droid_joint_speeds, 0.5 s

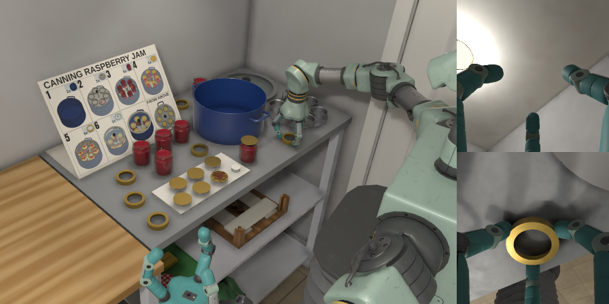R joints 82 55 -99 57 -111 88 -42, 546 -515 16, 0 0 -100, -95 -33 0, 53, tips 0 -34 146, 29 17 146, -30 17 146. L joints 44 77 -81 123 -3 151 -33, 298 389 395, 0 0 100, 14 -99 0, 73, tips 0 45 147, 39 -22 146, -38 -23 146. Torso joints 379. Base. Camera 13 773 926, 42 -70 -58, -83 -55 6

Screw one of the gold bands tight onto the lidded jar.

[0.43, 0.04, -0.13, 0.18, -0.09, 0.39, -0.52, 0.74, 0.000, 0.005, -0.002, -0.006, -0.004, -0.004, 0.005, -0.003, -0.003, 0.00, 0.00, 0.00, 0.00, 0.00, 0.00, 0.00, 0.48, 0.000, 0.000, 0.000, 0.000, 0.000, 0.000, 0.000, 0.000, 0.000, 0.000, 0.000, 0.000, 0.000]
